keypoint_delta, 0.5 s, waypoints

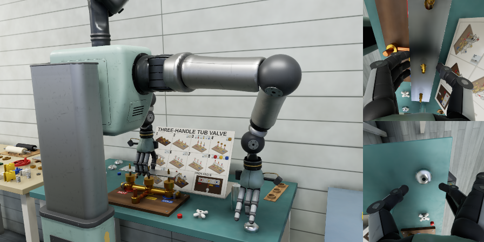R 224 473 946, -1 100 -3, -46 -3 -89, 63, tips 0 -41 140, 23 102 129, 0 39 141, -23 103 129. L -160 424 1254, 0 100 -3, 45 2 89, 53, tips 0 36 144, 23 -35 146, 0 -35 146, -23 -35 146. Base. Camera 545, -1 17 99, 100 4 0

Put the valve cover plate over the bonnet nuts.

R500500500502500504498500496t500499500i500500500m500501500r500500500 L501527500493500487507501514t500486497i500508499m500508499r500508499 B500500500
